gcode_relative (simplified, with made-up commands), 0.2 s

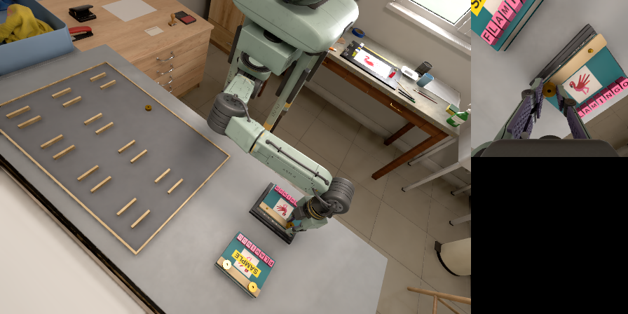R 572 452 856, 0 -1 -100, -73 -69 1, 24. Base. Camera 990 278 1554, -58 -14 -80, -56 79 26

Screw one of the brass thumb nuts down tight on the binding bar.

G91 G1 X-0.4 Y0.1 Z0.0 A0.0 B-0.3 C-18.4 S0.0
